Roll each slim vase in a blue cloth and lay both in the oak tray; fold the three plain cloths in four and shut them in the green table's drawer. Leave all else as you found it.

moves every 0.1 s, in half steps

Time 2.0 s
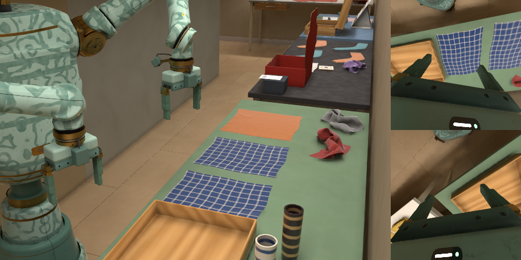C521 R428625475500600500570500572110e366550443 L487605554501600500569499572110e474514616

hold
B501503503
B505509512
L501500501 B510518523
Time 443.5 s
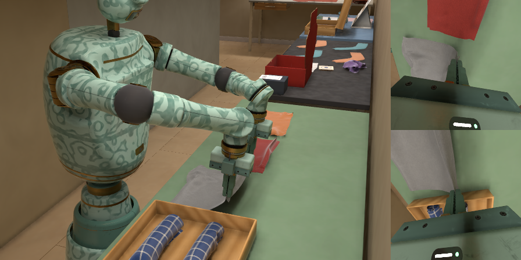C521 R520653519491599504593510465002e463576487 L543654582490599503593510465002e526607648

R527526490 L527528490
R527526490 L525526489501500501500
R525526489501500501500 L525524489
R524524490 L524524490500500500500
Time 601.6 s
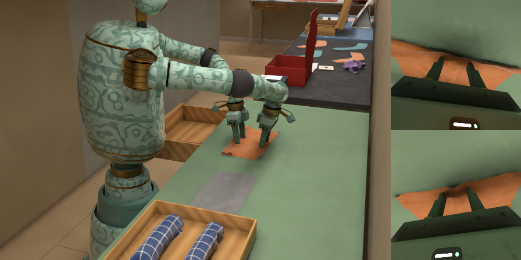C521 R563671649485599508458501409049e532593590 L543673659516598493541500591050e512605730

hold
hold
R500504500500500500494 L500504500500500500492
hold
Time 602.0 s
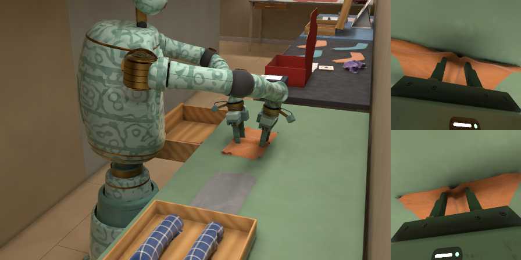C521 R563671649485599507458500409043e532593590 L543673659516598493541500591043e512605730

hold
R500504500501500501492 L499504501500500500493
hold
hold
hold
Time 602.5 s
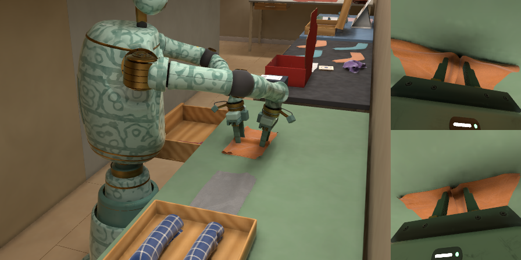C521 R564671649484598508458500409036e532593590 L543673659516598493541500591036e512605730

R499504499500500500492 L500506500500500500492
hold
hold
hold
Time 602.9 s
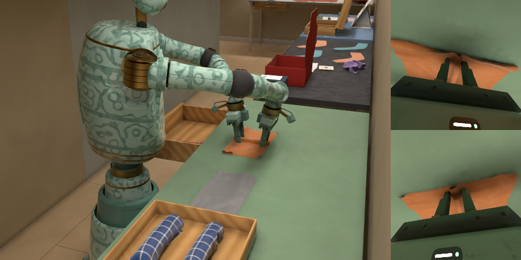C521 R563671649484598508458500409028e532593590 L543673659516598493541500591028e512605730

R499504501500500500493 L499504501500500500492
hold
hold
hold
R500504500500500500492 L500506500500500500493
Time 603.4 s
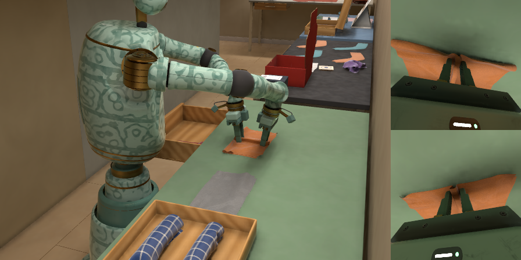C521 R563671649485599508458500409014e532593590 L543673659516598493541500591014e512605730

hold
hold
hold
R500504500500500500494 L499506501501500501494
hold
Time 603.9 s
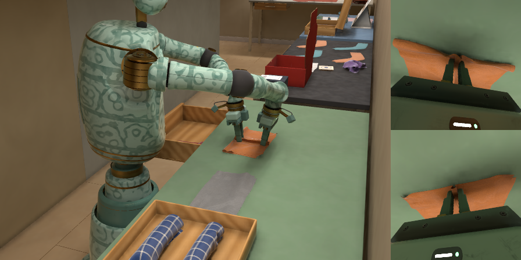C521 R564671649485599508458500409012e532593590 L543673659516598493542500591012e512605730

hold
hold
R499504499500498500494 L500506500500500500494
hold
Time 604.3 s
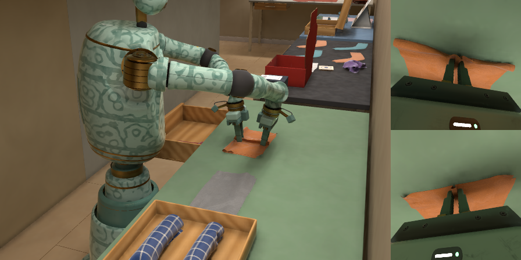C521 R563671649485599508459501409012e532593590 L543673659516598493542500591010e512605730

R500504500500500500500 L499506501500500500495
L499506501500500500495
L499506499499500501495
hold
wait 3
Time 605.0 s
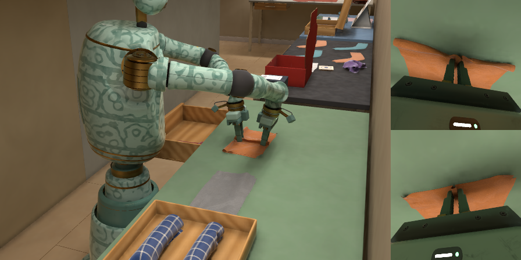C521 R564671649485599507459500409012e532593590 L543673659516598492542500591009e512605730

R499502499500500500510
R499498499500500500505
R499494499
R497492497500500500507
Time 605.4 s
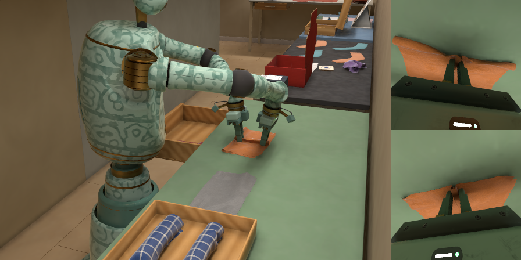C521 R563671649485599507459500409017e532593589 L543673659516598492542500591009e512605730

R497492494
R499496493
R499498496
R499500499
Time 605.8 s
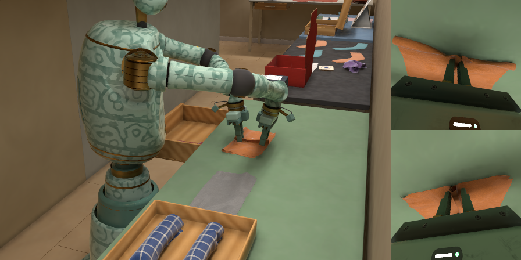C521 R563670648485599507459500409024e532592588 L543673659516598492542500591009e512605730

hold
hold
R499504499
R499508499
R499510499
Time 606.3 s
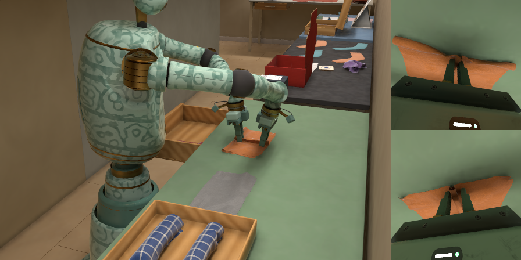C521 R563671648485599507459500409024e532593588 L543673659516598492542500591009e512605730

R500508500
hold
hold
R499504499500500500493
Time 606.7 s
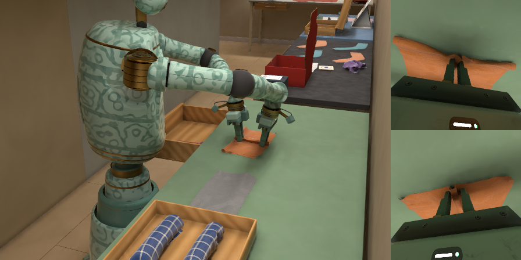C521 R563671648485599507459500409024e532593588 L543673659516598492542500591009e512605730

hold
hold
hold
R500504500500500500494
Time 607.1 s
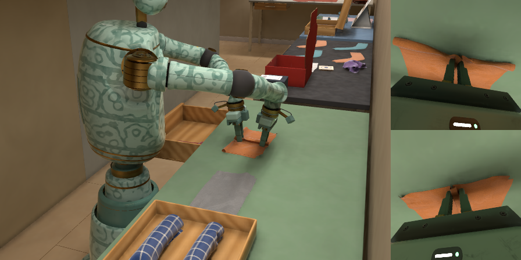C521 R563671648485599507459500409013e532593588 L543673659516598492542500591009e512605730

hold
R500504500501500501494
hold
R499504499500500500500
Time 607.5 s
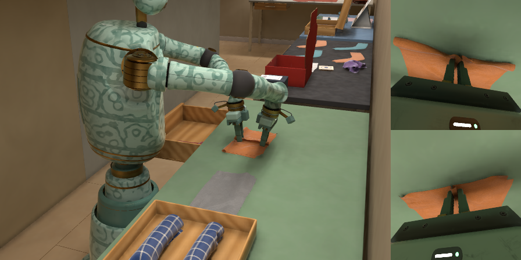C521 R563671648485598508459501409011e532593588 L543673659516598492542500591009e512605730

hold
R500506500500500500494
hold
hold
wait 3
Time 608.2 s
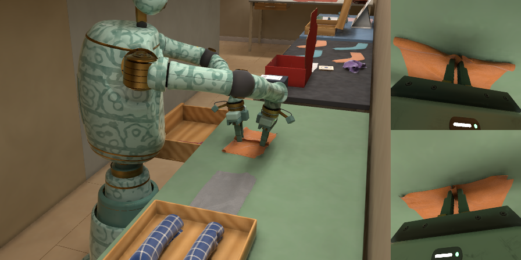C521 R563671648485599508459501409011e532593588 L543673659516598492542500591009e512605730

R499502499500500500510
R499498499499500501507
R500496500494500500500
R500494500489500500500
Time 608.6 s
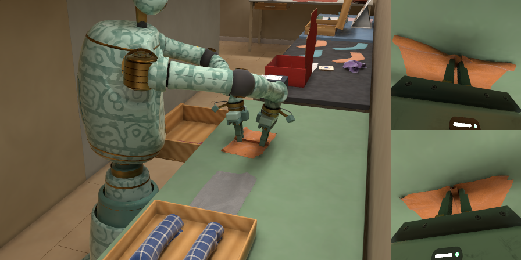C521 R563671648485599505459498409018e532592588 L543673659516598492542500591009e512605730

R500494500482500501500
R500496500473500504500
R501498501467498504500
R501498501467498504500
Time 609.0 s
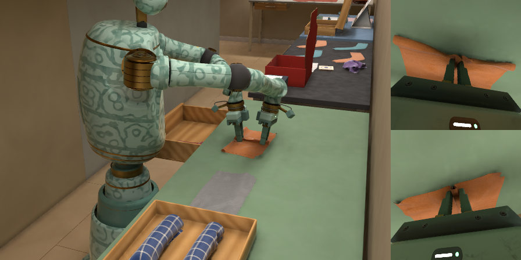C521 R563670648482597485460479411018e530591601 L543673659516598492542500591009e512605730

R500496500473498504500
R500496500479498504500
R500498500487500504500
R500498500496500501500
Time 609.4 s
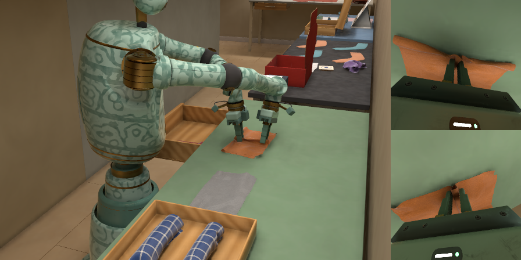C521 R563670648479594473461467414018e524595615 L543673659516598492542500591009e512605730

hold
R501500499500500500492
hold
hold
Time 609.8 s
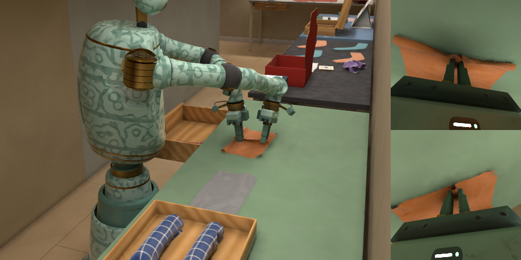C521 R563670648479594473461467414013e524595616 L543673659516598492542500591009e512605730

hold
R499500499500500500494
R500500500
R501502501
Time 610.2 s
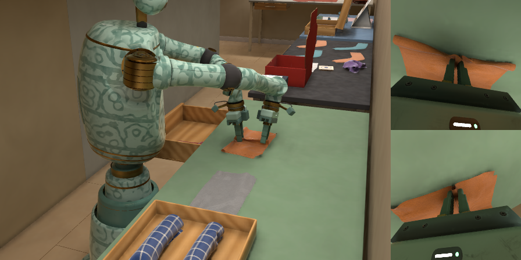C521 R563670648479594473461467414012e524595616 L543673659516598492542500591009e512605730

hold
hold
hold
R499502499513500496500
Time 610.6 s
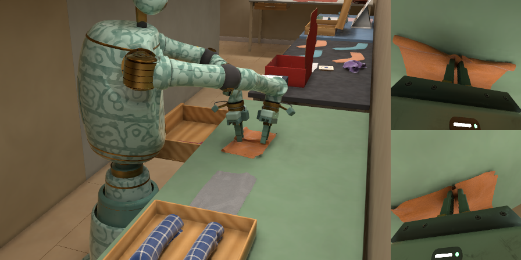C521 R563670648479594474461467414012e524596617 L543673659516598492542500591009e512605730

R499504499525502494500
R499504499534502494500
R497506500535502496500
R497506500534502497500
